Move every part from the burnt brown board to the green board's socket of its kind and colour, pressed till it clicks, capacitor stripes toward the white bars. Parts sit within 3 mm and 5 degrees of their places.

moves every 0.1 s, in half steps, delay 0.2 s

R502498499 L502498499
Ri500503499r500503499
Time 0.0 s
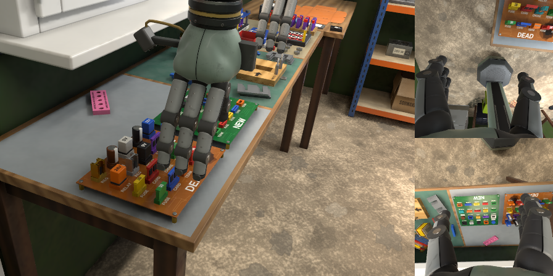C530 R539554462500600500464500407126t500425645i523574647m500574647r477574647e606464491 L500564364501600500535500594126t500576645i523426647m500426647r477426647e528468299

Ri500511495r500511495
Ri500520489r500520489
Ri500519489r500519489
Ri500516489r500516489
Ri500511491r500511491
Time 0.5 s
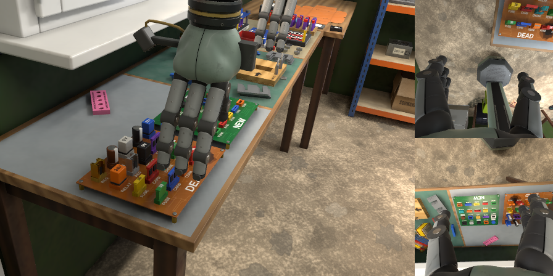C530 R539554462500600500464500407126t500425645i523588640m500574647r477588640e605464491 L500564364501600500535500594126t500576645i523426647m500426647r477426647e528468299

Ri500507494r500507494
hold
hold
Rt500504500m500496500 L510498490
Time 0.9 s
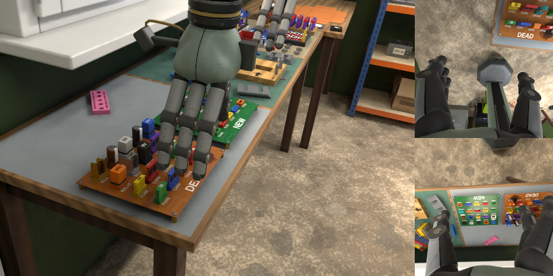C530 R539554462500600500464500407126t500424645i523601630m500574647r477601630e605464491 L500564364501600500535500594126t500576645i523426647m500426647r477426647e528468299

R502496499t500507500m500493500 L525498475
R504494498t500510500m500491500 L538498457
R504492498t500510500m500490500 L551500443
R504492498t500509500m500490500 L556500435
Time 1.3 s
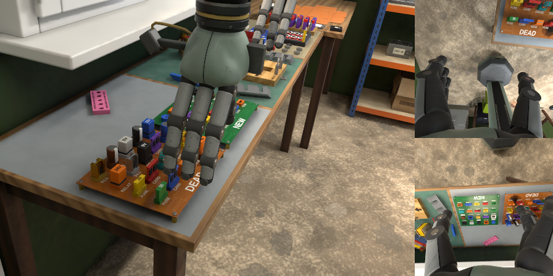C530 R539554462500600500464500407121t500430645i523602629m500568647r477602629e605464491 L504564361500600500535500594126t500576645i523426647m500426647r477426647e529468296

R502494499t500508499m500490499 L558498434
R502494499t500506499m500489499 L553498439
R502494499t500506500m500489500 L548500446e527506449
R500494500t500507500m500489500 L540500457
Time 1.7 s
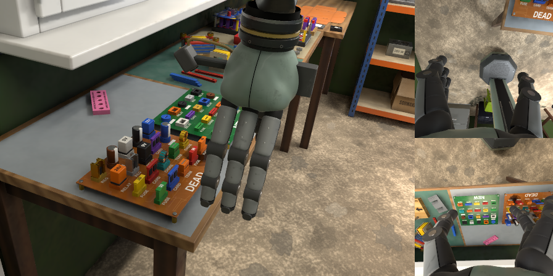C530 R539553462500600500464500407097t500440645i523602629m500555647r477602629e606463491 L515564348500600500535500594126t500576645i523426647m500426647r477426647e534470281

R502494499t500508500m500489500 L532498467
R503496501t500509500m500489500 L521498480
Rt500509500m500489500
Rt500509500m500488500
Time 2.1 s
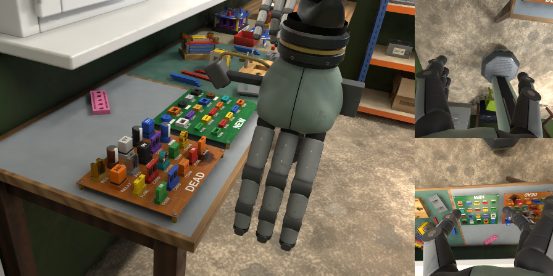C530 R539552461500600500464500407077t500448645i523602629m500542646r477602629e606463491 L523564339500600500535499594126t500576645i523426647m500426647r477426647e539472271

Rt500509500m500488500
R502498499t500509500m500488500
Rt500509500m500489500
Rt500510500m500495500 L504498498
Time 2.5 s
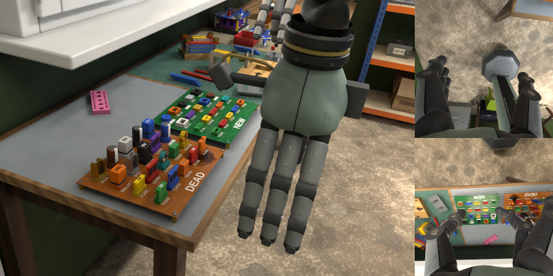C530 R539552462500600500464500407053t500457645i523602629m500528647r477602629e606463491 L523564339501600500535500594126t500576645i523426647m500426647r477426647e540472270

R504496498t500511500m500496500
Rt500512499
Rt500512499
Rt500505499i500500501m500492498r500500501
